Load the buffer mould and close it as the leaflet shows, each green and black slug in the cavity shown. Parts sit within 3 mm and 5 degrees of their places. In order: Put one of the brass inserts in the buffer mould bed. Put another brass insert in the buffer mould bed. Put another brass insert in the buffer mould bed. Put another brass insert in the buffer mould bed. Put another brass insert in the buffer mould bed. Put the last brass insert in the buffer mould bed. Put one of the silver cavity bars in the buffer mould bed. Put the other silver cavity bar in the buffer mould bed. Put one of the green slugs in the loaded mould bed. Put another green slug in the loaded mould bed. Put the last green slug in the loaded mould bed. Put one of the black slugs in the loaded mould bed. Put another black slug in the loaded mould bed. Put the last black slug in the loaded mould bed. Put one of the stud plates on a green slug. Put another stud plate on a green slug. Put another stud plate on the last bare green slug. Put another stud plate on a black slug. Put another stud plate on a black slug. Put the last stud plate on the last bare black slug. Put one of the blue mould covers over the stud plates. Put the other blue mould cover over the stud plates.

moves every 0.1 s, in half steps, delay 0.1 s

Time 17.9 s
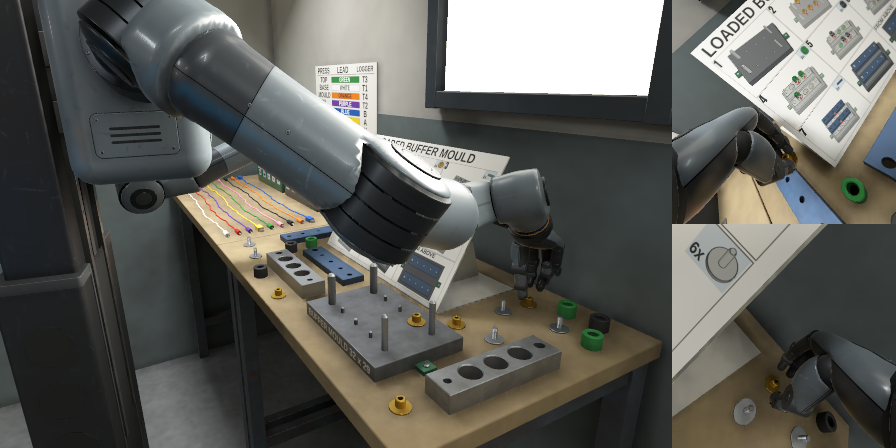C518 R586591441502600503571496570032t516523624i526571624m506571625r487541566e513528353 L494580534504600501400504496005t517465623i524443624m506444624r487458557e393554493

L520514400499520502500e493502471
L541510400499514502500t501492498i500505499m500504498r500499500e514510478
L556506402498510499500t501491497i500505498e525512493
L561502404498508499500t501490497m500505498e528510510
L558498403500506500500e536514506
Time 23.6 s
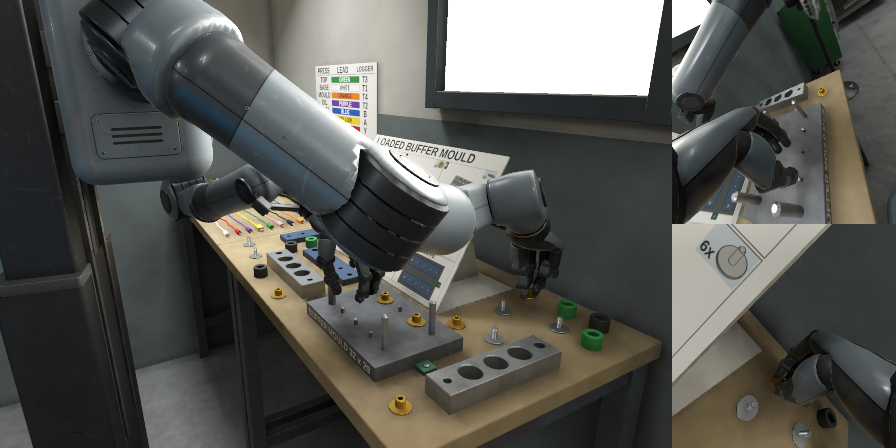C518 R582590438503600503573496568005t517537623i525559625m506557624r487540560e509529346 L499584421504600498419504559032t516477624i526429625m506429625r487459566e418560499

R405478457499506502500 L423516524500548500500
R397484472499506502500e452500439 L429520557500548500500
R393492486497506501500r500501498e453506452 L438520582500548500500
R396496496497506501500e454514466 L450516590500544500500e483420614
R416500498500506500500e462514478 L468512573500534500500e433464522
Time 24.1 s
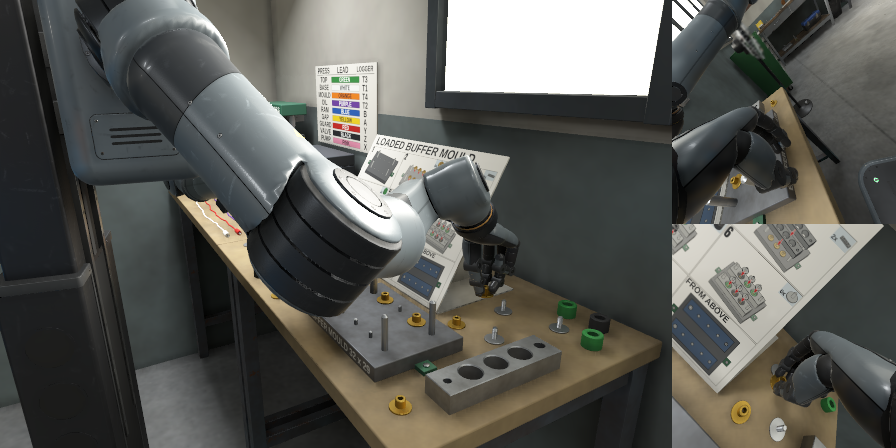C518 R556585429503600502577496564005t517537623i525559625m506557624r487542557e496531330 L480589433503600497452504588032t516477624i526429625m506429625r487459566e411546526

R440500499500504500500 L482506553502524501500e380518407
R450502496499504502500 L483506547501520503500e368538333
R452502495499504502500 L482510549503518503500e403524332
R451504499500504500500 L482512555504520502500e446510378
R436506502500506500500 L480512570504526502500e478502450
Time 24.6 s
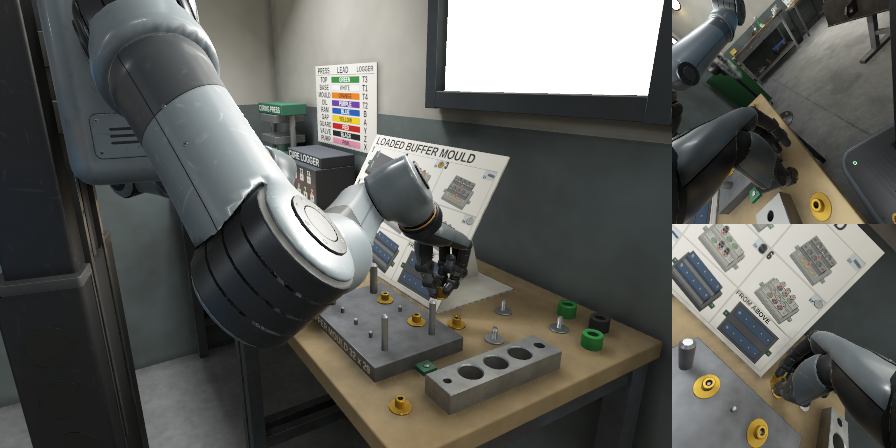C518 R540585428503600502580496560005t517537623i525559625m506557624r486542556e489533327 L474590446502600495473505596032t516477624i526429625m506429625r487459566e385549495

R428508503499506502500 L479514576502528501500e496498505
R444510500499504502500 L484514559502520501500
R468510500500502500500 L491512533502512501500
R487508499 L497506512
L501502503
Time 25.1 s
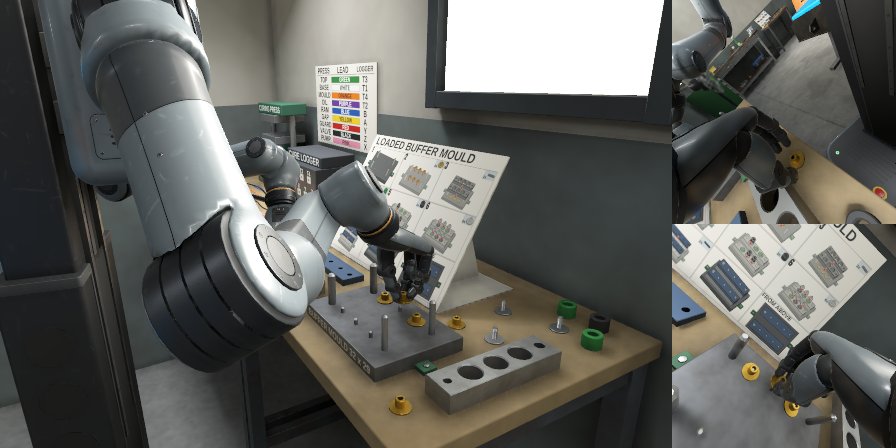C518 R526587429503600502582496557005t517537623i525559625m506557624r486542556e482537326 L470593460501600496492504600032t516477624i526429625m506429625r487459566e385549498

hold
hold
Lt501496500i500504500m500505500
R499504497 L499502497t501497500i500501500m500502500
R498508495 L496506494t500499500
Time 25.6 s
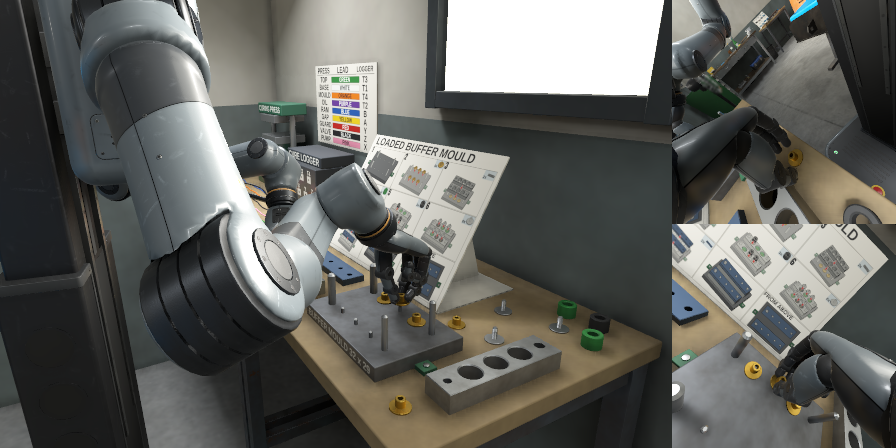C518 R527587429503600502582496557005t517537623i525559625m506557624r486542556e482537326 L470593460501600496492504600028t517475624i526431625m506431625r487459566e385549498

R499508497t500511496i499492497r500501500 L497508492t500500499i500501500m500501500
R500508500 L498508495t500496499i500503499m500504499r500500499
R500510500 L499510497t500497500i500503500m500503500r500500501
R500510500 L498510499i500501500m500501499r500501500
R500510500 L498510499t500503501i500499501m500501500r500500501
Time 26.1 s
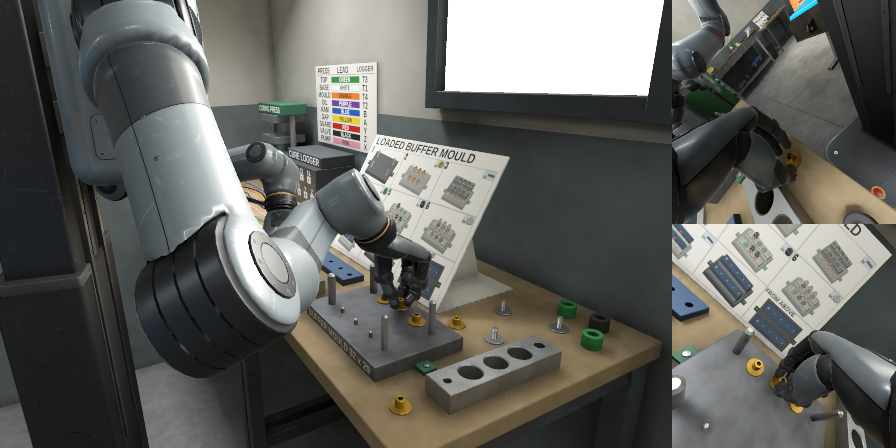C518 R526590428503600502582497557005t516537623i525558624m506557624r486543556e481537326 L469596459501600496492504600022t517472623i525433624m506434625r487460567e384548498

R500508500 L499510497t500501500i500501500
L499510497t500495499i500503499m500503499r500500499
Rt502512497m500495498 L500508500t500499500i500501500m500499500r500500499
Lm500499500r500501500
L500502500r500500501
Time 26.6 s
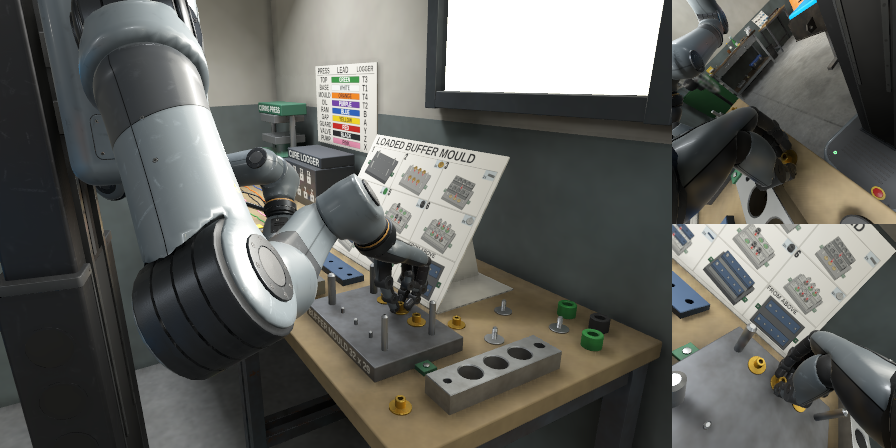C518 R526591428503600502582496557005t516536624i524558624m506557624r486543556e480538326 L469598459501600496492504600019t517471623i525434624m506435624r487460566e384548498

hold
L500500500i500501500
Rt502508498i500496499m500496499 Lt500496500i500505500m500503500
R500502500t500502500i500499500m500499500 L500500500t500495500i499506500m500504500
Rt500499500i500501500m500501500 L501502498i499506500m500504500
Rt500499500i500502500m500502500 Lt500496500i499506499m500504500
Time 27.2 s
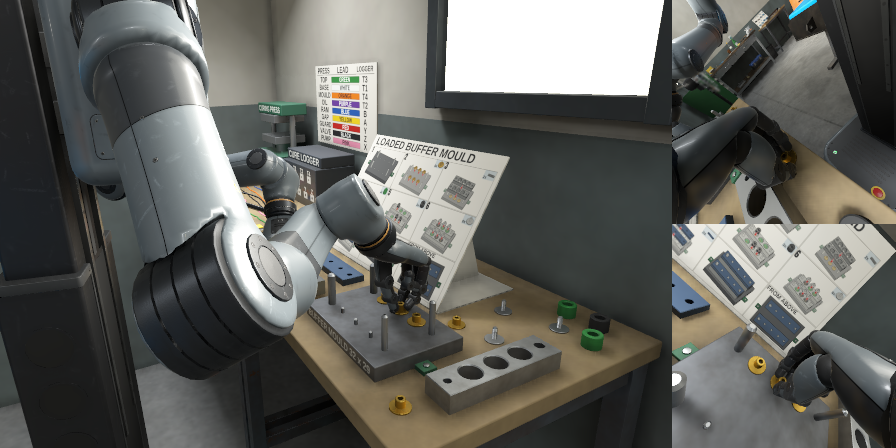C518 R526591428503600502582496557006t516535624i525558625m506558625r486543556e480538326 L469598458501600496492504600014t517469623i525438625m506438624r487460567e384548498

Rt500498500i500502500m500502500 Lt500496500i499506499m500504500
Rt500498500i500503500m500503500 Lt500496500i500501500m500504501
R500500500t500492499i501508500m500508500r500499502 Lt500501500m500504500
R500490500t501485499i501514500m500515500r500499505 Lt500498500i500502500m500500499
R503472499t501488499i501513500r500499505 Lt501493498i500504499m500502499r500500499
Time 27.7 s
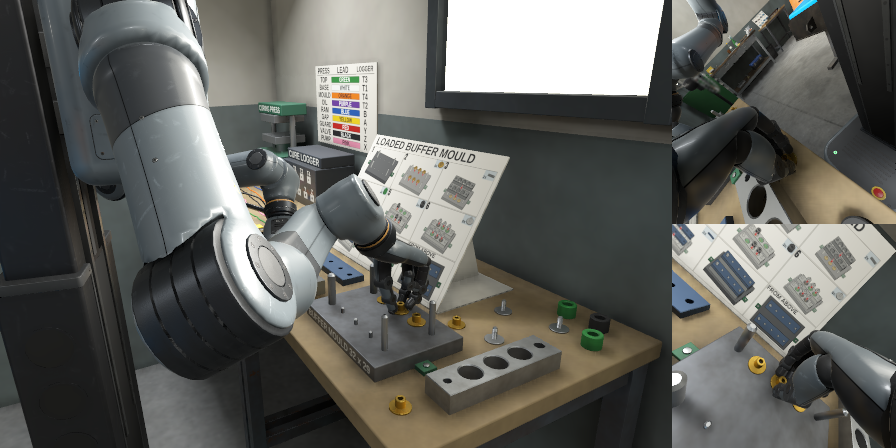C518 R526591428503600502582497557017t516530624i525564624m506564624r486543557e481537326 L469598458501600496492504600009t517467624i525442625m506442625r487460567e384548498

R506446496500498500500t500494500i500505500m500505500r500499505 Lt501489497i500505498m500502498r500500497
R512434488500492500500i500499500m500499500r500499505 L500498500m500504499
R521436474500484500500t500501500r500499504 L498488499t501489497i499506498r500500497
R535452456500474500500r500499503 L503474493500504500500t501490497m500505498r500500497
R549474438500462500500 L515464474500516500500t501490497m500506497r500500497e536520502
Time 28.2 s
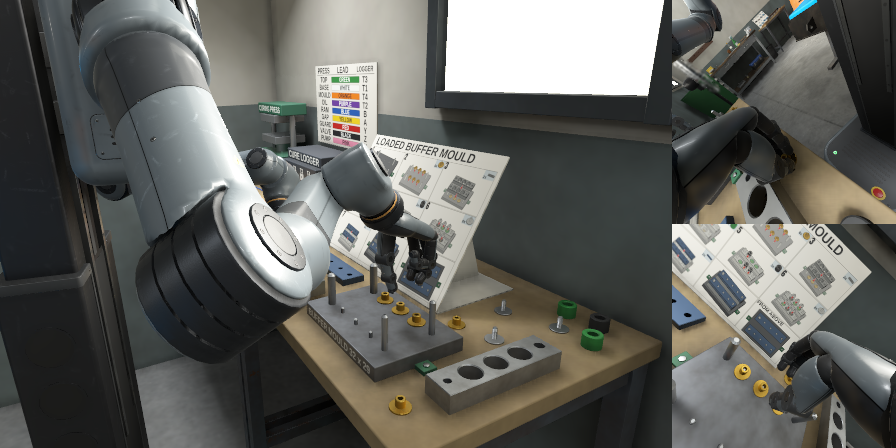C518 R530577424503600502577496564033t517522624i526571624m506571624r487541565e485525319 L469597458500600496492504600005t517464623i524444624m506441625r487460564e385549498

R557492424500456500500 L531462452500526500500m500507497r500500497
R557506415502460501500 L545466428499538502500t501489496r500500497
R544516410502470501500 L553470414499542502500e628548494
R519524406502484501500 L552468407500536500500r500499497e625540474
R491528406500494500500 L550464410500526500500e612528464
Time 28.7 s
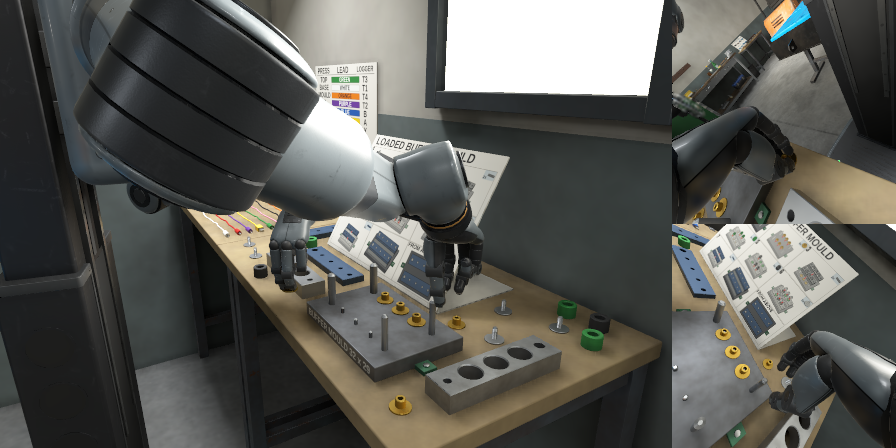C518 R542577403502600503552497586033t517522623i526571624m506571624r487540566e485496308 L479588442499600496521504598004t517464623i524444624m506442624r487460559e412560496

R459528410500490500500 L550460426498518499500e608514475
R444524421500484500500 L552464448498514499500r500499499e604500500
R446518441500482500500 L549478475498512499500e589492520
R453514457499482502500 L547488496498510499500e572488525
R455512462499482502500 L542494502497510501500e562484528
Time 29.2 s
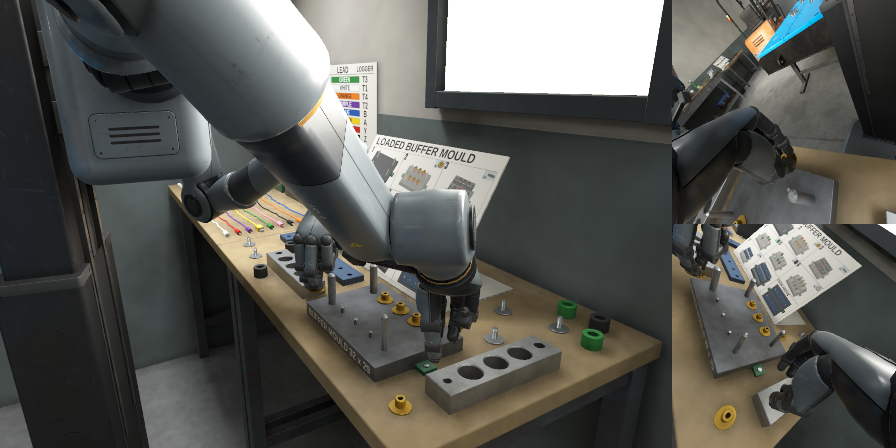C518 R531584382502600504541496591033t517522623i526571624m506571624r487540566e478477307 L492580427499600497536503593004t517464623i524444624m506442624r487458557e438560496

R454522459498482499500 L537512505498510499500e551482530
R453534461500480500500 L531534504500508500500e533488520
R464534472499484502500 L521542502500504500500
R481528488 L511536500
R493518495499496502500 L502522501
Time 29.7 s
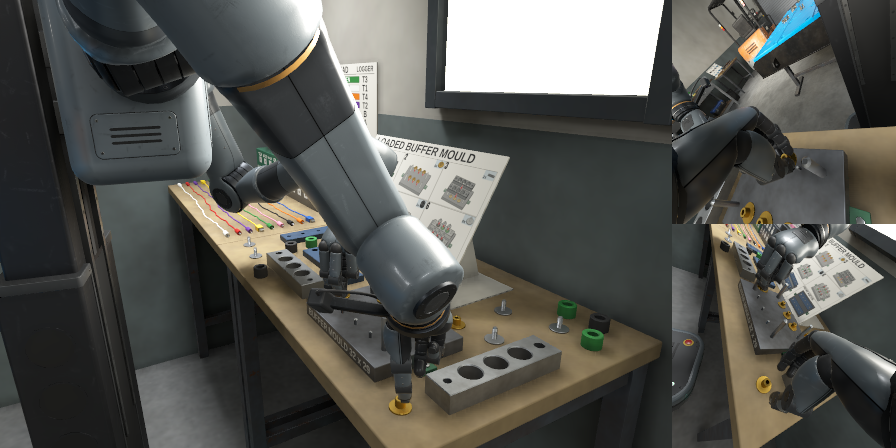C518 R521590373501600503527497596033t517522623i526571624m506571624r487540566e478475307 L501586428498600497542504590004t517464623i524444624m506442624r487458557e446557500

hold
R498500499500500500500
hold
Rm500499500
R501502503t500504500i500496500m500495500 L498502504t500490497m500507497r500499499
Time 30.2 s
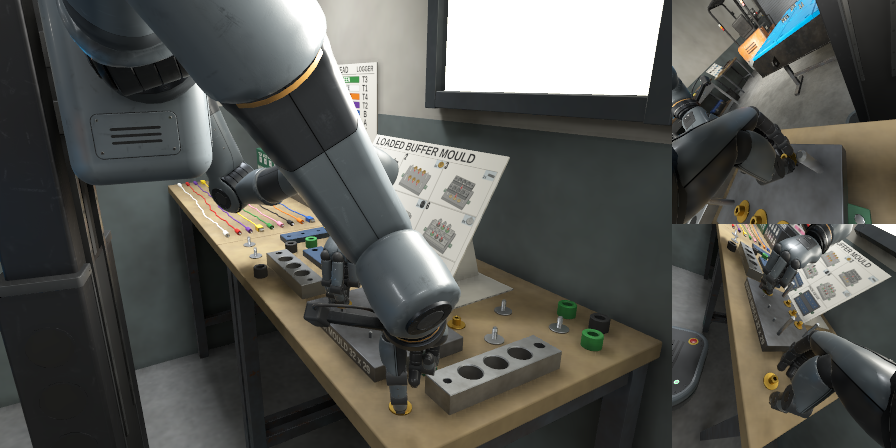C518 R520592373501600503526497596033t517522623i526571624m506571624r487540566e478475307 L501588428498600497542504591004t517464623i524444624m506442624r487458557e445557500

R500502506 L497504507
R498504510t500504500i500496500m500496500 L497506507
R496506509t500501500i500499500m500499500 L498508504
R497508507t500505499i500498500m500498499r500500499 L499510502
R500508506t500502500i500499500m500499500r500500501 L500510500
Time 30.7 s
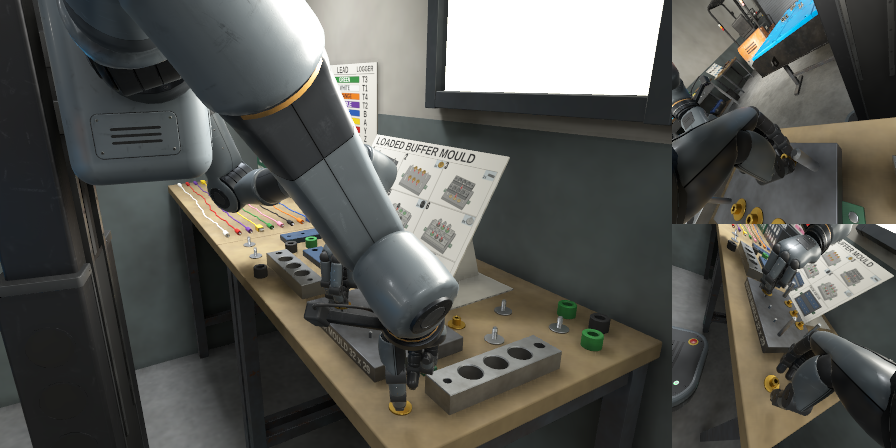C518 R520593374501600503526497596024t517526623i525567624m506566624r487540566e479478307 L500590430498600497542504590005t516464623i524444624m506442624r486457556e444557501

R500508504t500502500m500498500r500500501 L500510500
R498510504t500498500m500501500r500500501 L500510500
R497510503t500499500m500501500 L499508502
R499510502
R500510500
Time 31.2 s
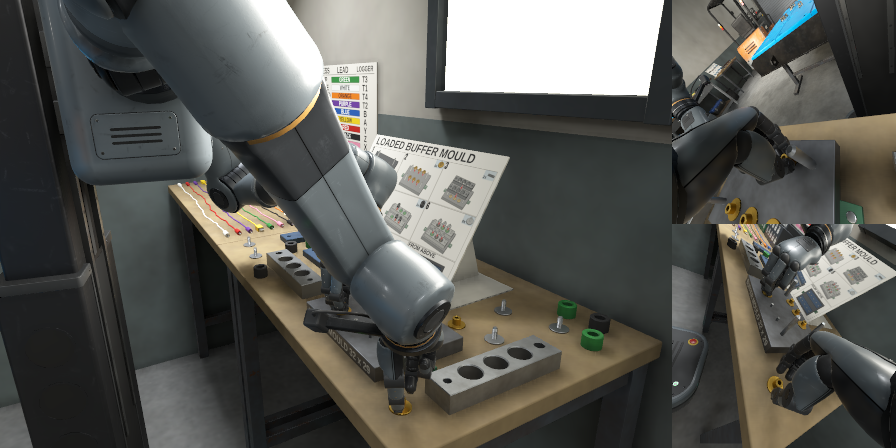C518 R520596375501600503526497596022t517527623i525566624m506566624r487540567e479481306 L500592429498600496542504590004t516464623i524445624m506442624r486457556e444557501

R499510502e506504500
R499508502
hold
hold
hold
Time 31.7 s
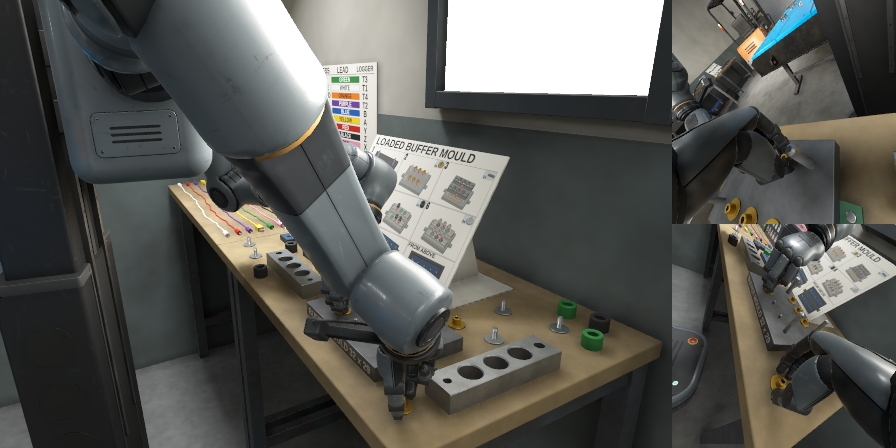C518 R520598375501600503526496596022t517527623i525566624m506566624r487540567e480482307 L500592429498600497542504590004t516464623i524445624m506442624r486457556e444557501

Rt500503500i500497500m500497500 L500500500t501493498i500502499m500505497
Rt500504500i500496500m500496500 L500502500t500498500i500501500m500501500
Ri500496500m500496500 Lt500501500i500499500m500499500
Rt500503500i500496500m500496500 Lt500501500i500498500m500499500
R500502500t500503500i500496500m500496500 Lt500502500i500498500m500498500
Rt500501500i500496500m500501500 L500498500t500502500i500497500m500498500
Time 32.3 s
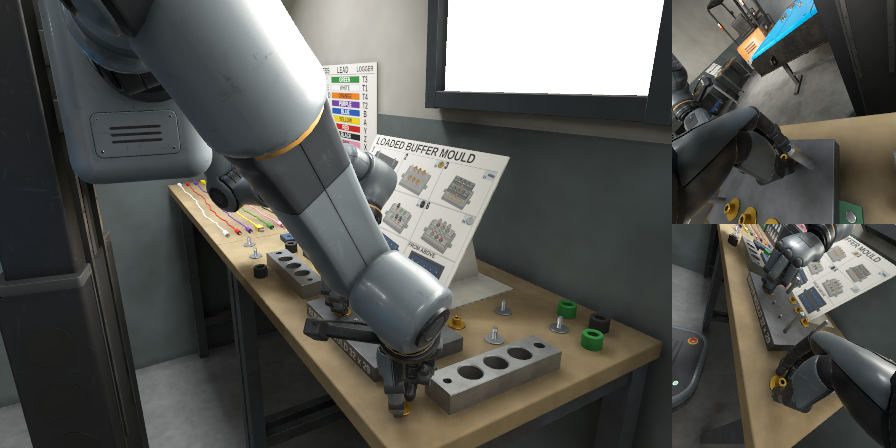C518 R520598376501600503526496596014t517531623i525561624m506561624r487540567e480482307 L500592429498600497542504590008t516466624i524443624m506440625r486457556e444557501

R498502499t500498500i500495500 L500488500t500507500i501492500m500493500r500501503
Ri500495500 L502476501t500511500i501487500m500489500r500501505
Rt500502500i500499500m500499500 L504466502500490500500t501509500m500491500r500501505
R500500500t501508499i500498499m500496499r500500498 L506462502500478500500r500501505
R500490500t501509498r500500497 L509468504500466500500m500499500r500501505
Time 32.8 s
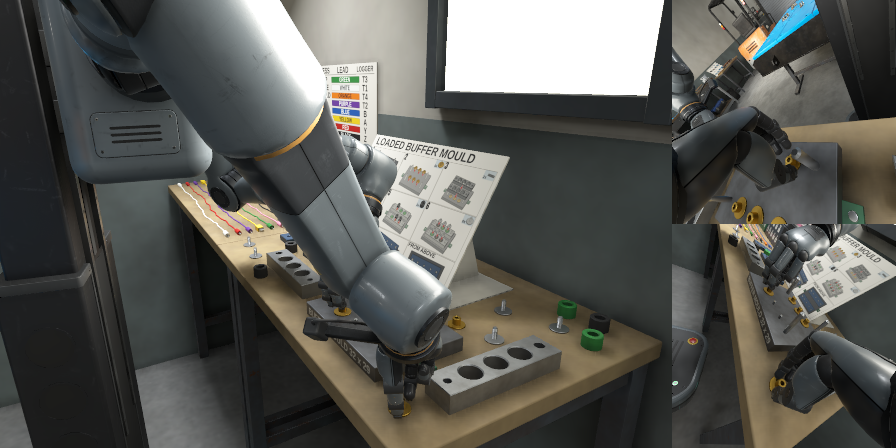C518 R520598376501600503526496596013t517530624i524557625m506562624r487540567e480482307 L501587430498600497538504593030t517476624i526430624m506429625r487458561e443557501

R496480500t501509498i500496498m500496499 L515476506500454500500r500501505e464512492
R483474504t500506498i500496499m500497499r500500497 L520482508500446500500e458514487
R470472505t500506499i500496499m500496499r500500497 L521486507500446500500e461512484
R468482504t500507498r500500497 L517490505500460500500
R472492506t501509497i500495498m500495498r500500497e482500497 L514494502500476500500
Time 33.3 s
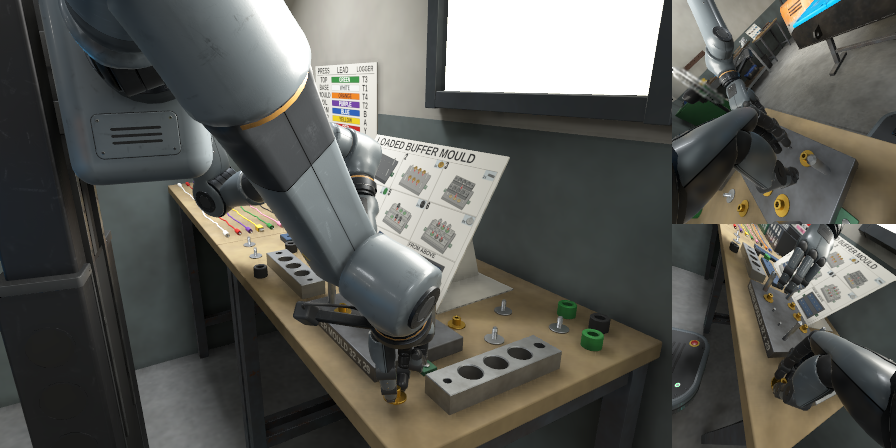C518 R515592376501600503526497596005t517536623i524555624m506559624r487540562e477475307 L505581431500600497495503600032t517477624i526429624m506429625r487459566e435560498

R475498509m500494498r500500497e479510493 L515494500500484500500
R472498510e473512491 L514494502500486500500
R473496508r500501498e475508492 L514494502501486498500
R472498504e474510494 L513494501501484498500
R474498506e476512495 L513494501500484500500
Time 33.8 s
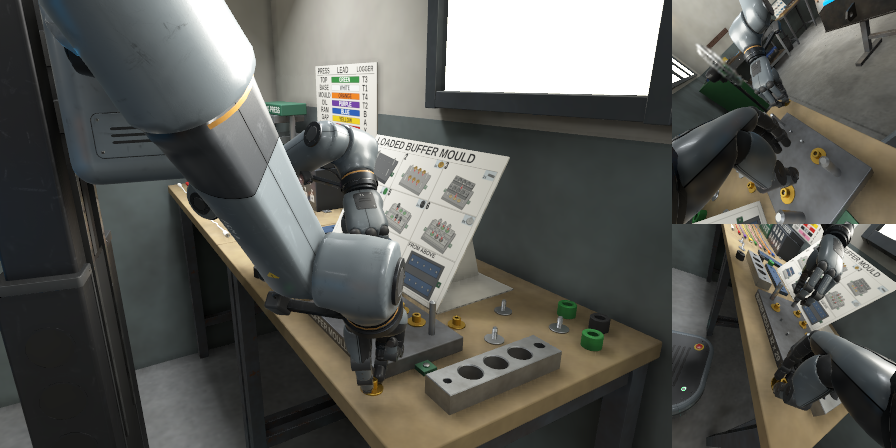C518 R509591378501600503526497597004t517536622i524555624m506559624r487541558e471477305 L510580431501600497479503598032t517477624i526429624m506429625r487459566e434560496

R463494521r500501499e470516490 L536488502502472501500e514500493
R448490541e460528488 L567478500502456501500e541494500
R458488550500502500500e470536490 L577470497502452501500e554490505
R483488551e497532497 L568472498500456500500e556486512
R501490550e529524503 L562474497500460500500e554484516
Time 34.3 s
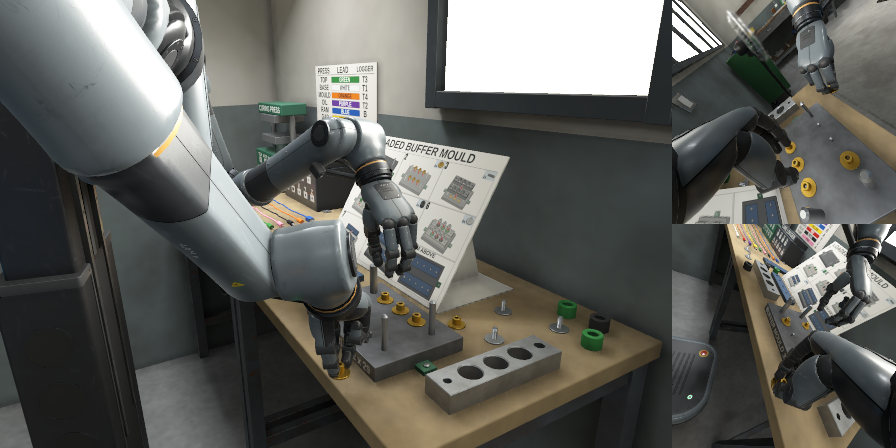C518 R499589387501600503527497596004t517536622i524555624m506558624r487542557e465485302 L523575431501600499449501586032t517477624i526429624m506429625r487459566e444558496

R513492547500498500500e548516509 L555476497500464500500e546486504
R524492540e554512511 L547478496500468500500e538486498
R530492538e548514514 L538480496500472500500e536484502
R531494539e542522513 L536478496500472500500e540482508
R538494544 L543476496500466500500e548476509
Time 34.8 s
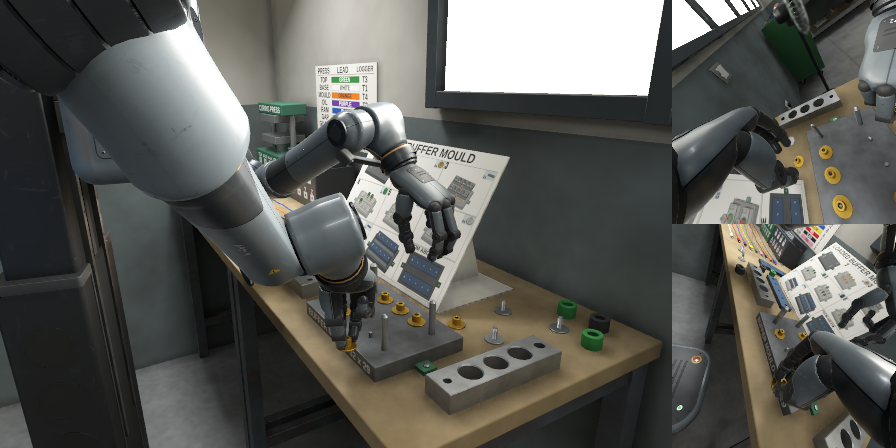C518 R504587398501600503527497596004t517536622i524555624m506558624r487542557e477490305 L537569430500600500425501566032t517477624i526429624m506429625r487459566e456554498

R547496550 L550474495500462500500e557470508
R539500542 L543482496500468500500e547474506
R523504527 L528494496500478500500e529484503
R510504513 L512500498500490500500e513492501
Rt501509498i500497499m500494497r500501499 Le502498501
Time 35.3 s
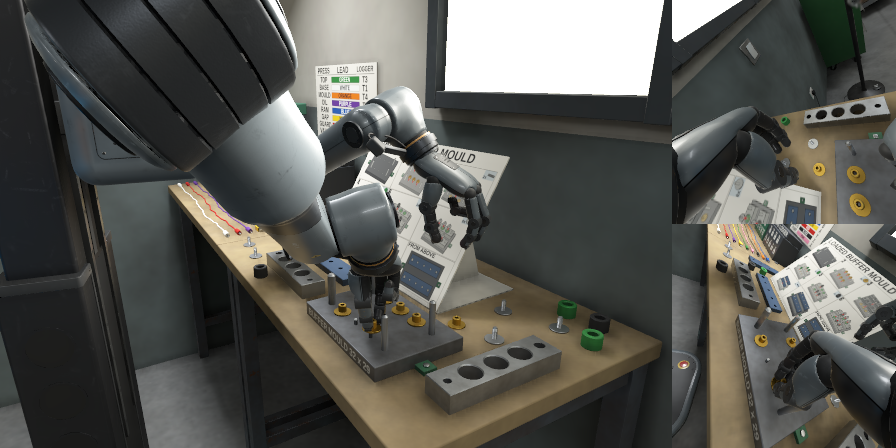C518 R513587408501600503526497596004t517536622i524555624m506558624r487542557e484498308 L547565429500600500410500543032t517477624i526429624m506429625r487459566e466549499

hold
hold
hold
R498502499
R494504500
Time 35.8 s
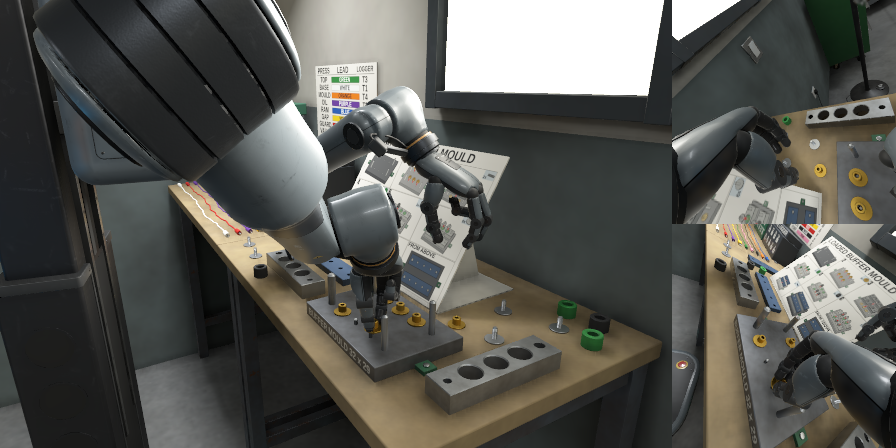C518 R513588408501600503527497596004t517536623i524555624m506558624r486543556e484498308 L547565429500600500410500543032t517477624i526429624m506429625r487459566e466549499

R494506500
R497508501
R499510502
R500510500
R500510500
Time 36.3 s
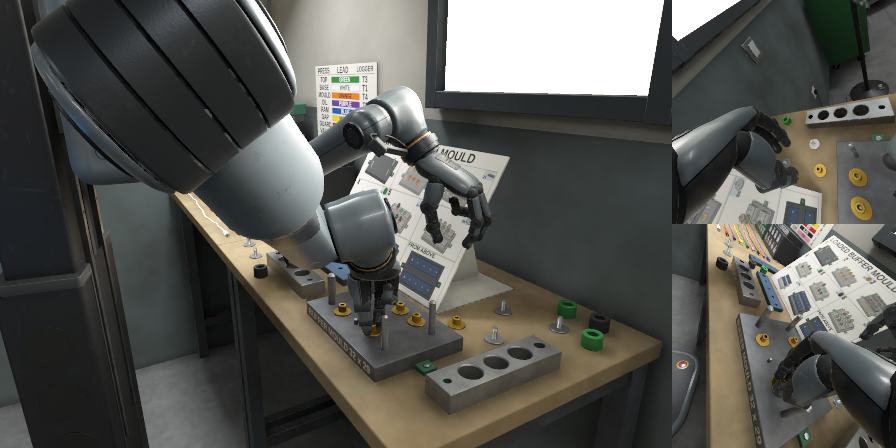C518 R512589408501600503527497596004t517536623i524555624m506558624r486543556e484500308 L547565429500600500410500543032t517477624i526429624m506429625r487459566e466549499

R500510500
hold
hold
hold
Re507494503
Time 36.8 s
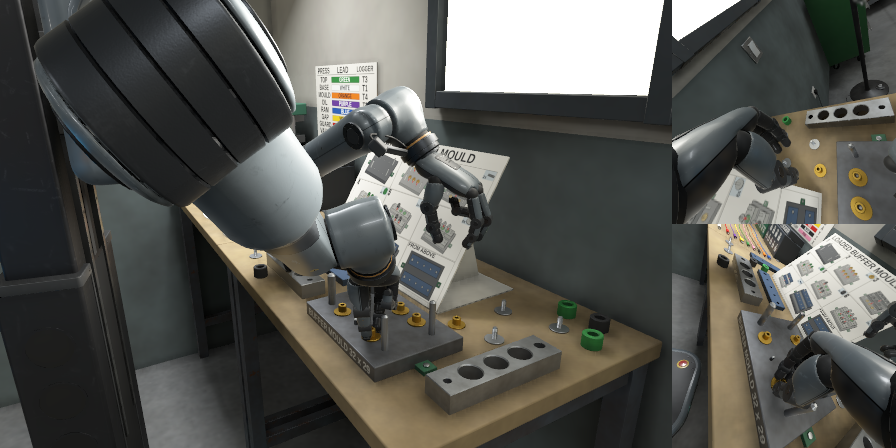C518 R512591408501600503526497596004t518536623i524555624m506558624r486543556e484501309 L547565429500600500410500543032t517477624i526429624m506429625r487459566e466549499

Re519482506
R502500501e527476509
Re530472510
Re528476511
Re527478513 L500500500
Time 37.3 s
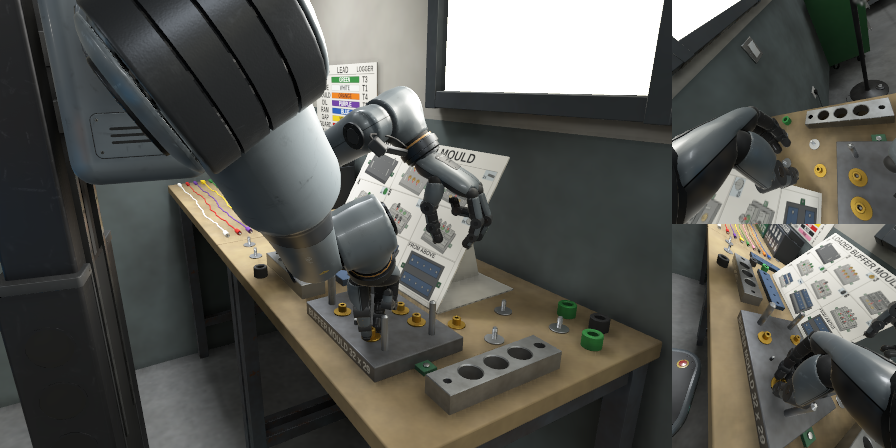C518 R512591408501600503527497596004t518536623i524555624m506558624r486543556e490496311 L547565429500600500410500543032t517477624i526429624m506429625r487459566e466549499

Re527476513
Rt499509496e523478512
Re522482514
Re522484514
R502500501e522484514
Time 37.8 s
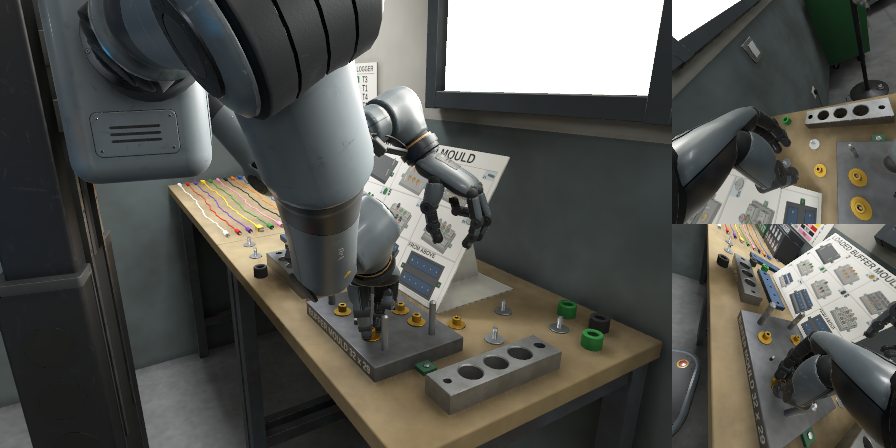C518 R512591408501600503527497596005t517536622i524555624m506558624r486543556e496490314 L547565429500600500410500543032t517477624i526429624m506429625r487459566e465549499

Re522482514
Re522482515 Le498498499
Rt500505499i500498500m500497499
R502502501t500501500i500499500m500499500e510492506
Rt500499500i500501500m500501500e506500507
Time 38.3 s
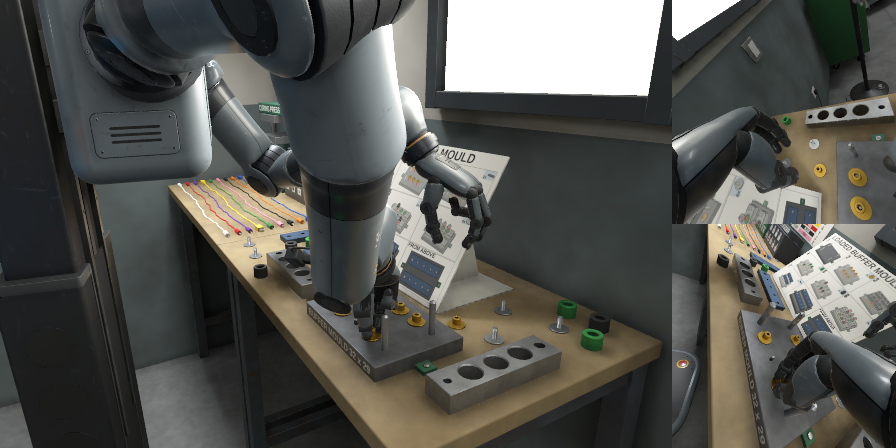C518 R512591408501600503527497596005t517535623i524555624m506558624r486543556e500487317 L547565429500600500410500543032t517477624i526429624m506429625r487459566e465549499

Rt500499500i500502500m500502500
Rt500498500i500503500m500503500
Rt500498500i500503500m500503500
R500496500t500491500i501511500m500508500r500499503
R500484500t500486501i502518500m500513501r500499505
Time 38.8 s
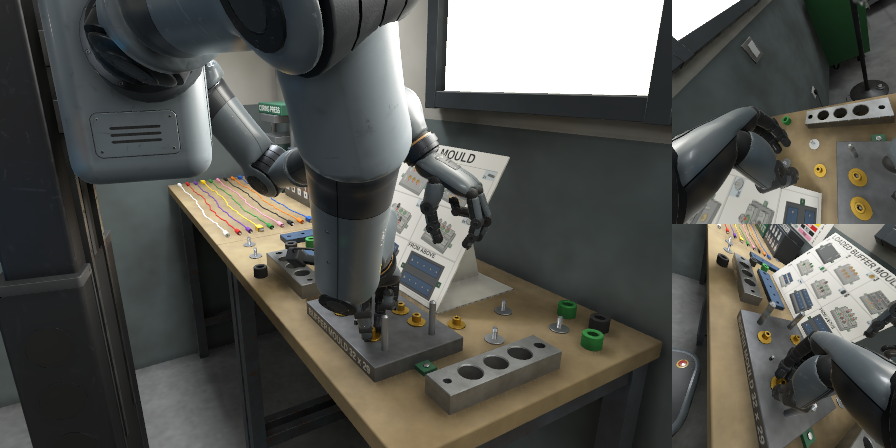C518 R512591408501600503527497596012t517532623i525558624m506561624r486543556e500486317 L547565429500600500410500543032t517477624i526429624m506429625r487459566e465549499

R497472497t500482500i502518500m500517500r500499505
R489466489500502500500t500482500i502519500m500518500r500499505
R481476473498506499500t500489500i501512500m500512500r500499505
R468496452498510499500t500494500r500499504
R466504436499514502500r500499503
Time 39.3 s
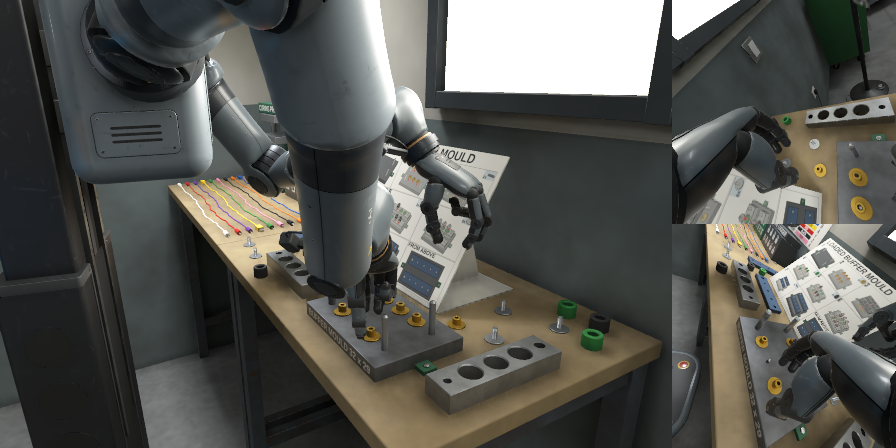C518 R510585404501600503530497595058t517510623i527584624m506584624r487541564e492480312 L547565429500600500410500543032t517477624i526429624m506429625r487459566e465549499

R477492430499516502500
R488480439498512499500
R498480462498508499500
R506484481499504502500
R509486489
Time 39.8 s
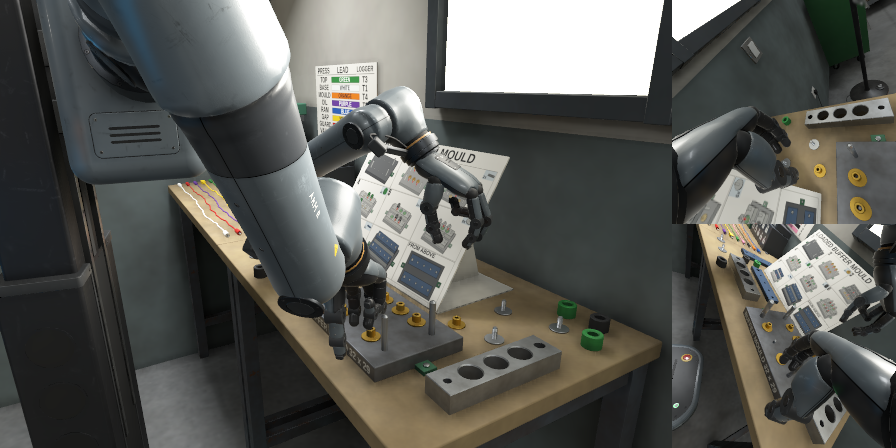C518 R505582390502600501540498592060t517508623i527585624m506585624r487540566e478473307 L547565429500600500410500543032t517477624i526429624m506429625r487459566e465549499

R510486487499502502500
R507484483497504501500
R508484482498504499500
R506484485500502500500e472488495
R506484490502502501500e469494496
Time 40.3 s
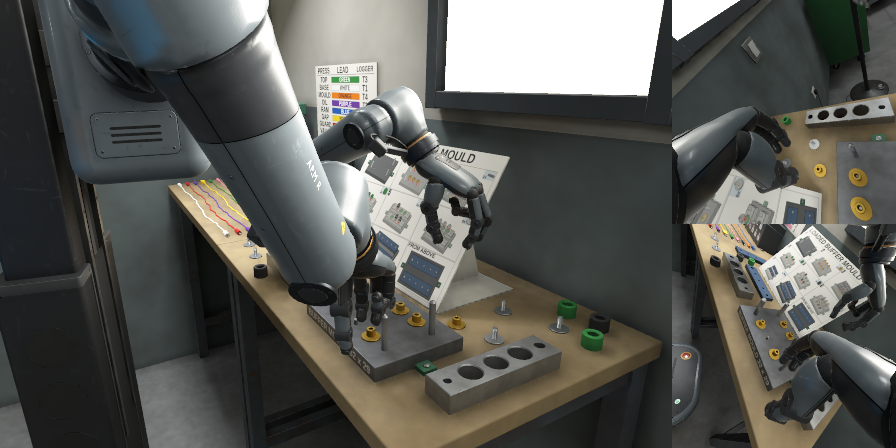C518 R507578386501600500542500591060t517508623i527585624m506585624r487540566e473468307 L547565429500600500410500543032t517477624i526429624m506429625r487459566e465549499

R510480491503504499500
R522474494500510500500
R534466497499514502500
R542462498499516502500e498484506
R548464505499518502500e503492503
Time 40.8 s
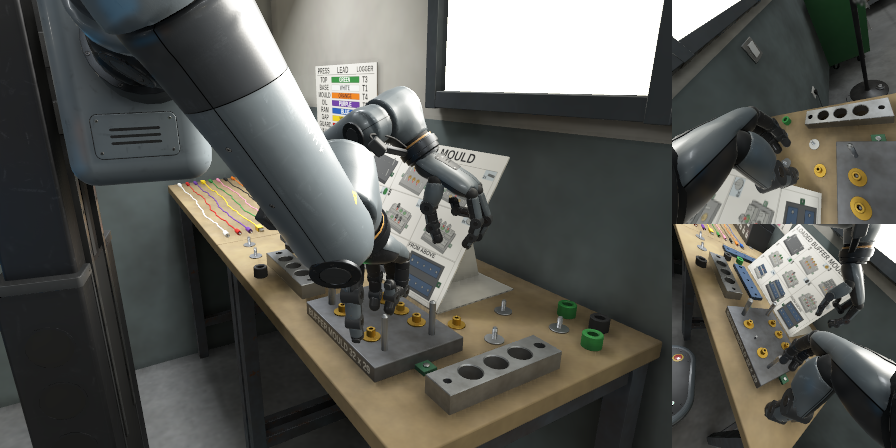C518 R513571384500600501549499587060t517508623i527585624m506585624r487540566e469464308 L547565429500600500410500543032t517477624i526429624m506429625r487459566e466549499

R555466514499522502500
R555472518499524502500
R545484512499518502500
R529492508502510501500e519500506
R511498505e513496505
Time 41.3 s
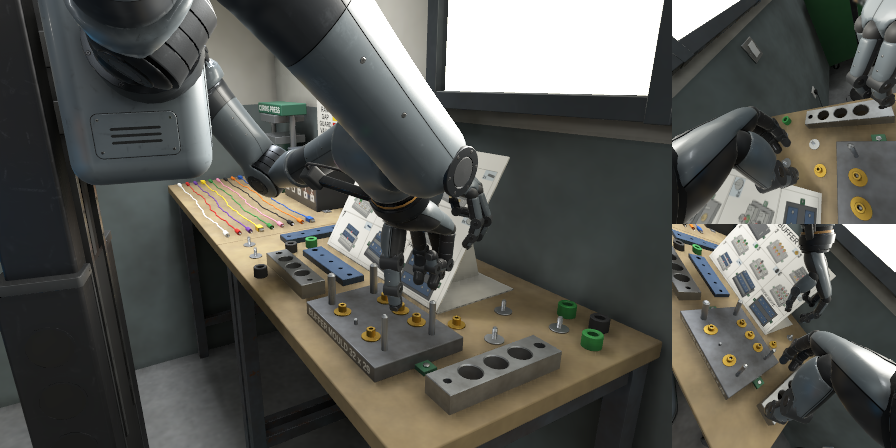C518 R526565387500600500563501578060t517508623i527585624m506585624r487540566e474465309 L547565429500600500410500543032t517477624i526429624m506429625r487459566e465549499

hold
hold
hold
hold
L500498500
L500492500
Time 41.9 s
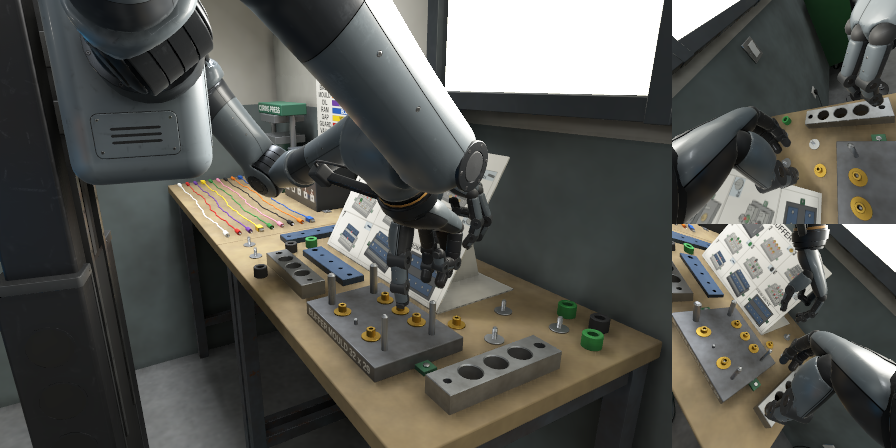C518 R527565387499600500564500577060t517508623i527585624m506585624r487540566e475464309 L547565429500600500410500543032t517477624i526429624m506429625r487459566e465549499

L500486500
L500494500
L500510500
L500536500
L500560500499498497500
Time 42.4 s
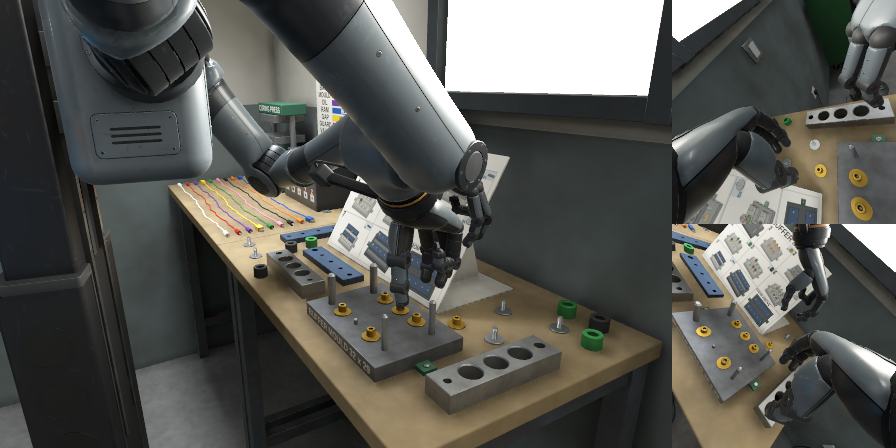C518 R527565387499600500564500577060t517508623i527585624m506585624r487540566e475464309 L547567429500600500410500543032t517477624i526429624m506429625r487459566e465549499

L500582500
L499592502497500497500
L499588502498500495500
L497578501
L500556500
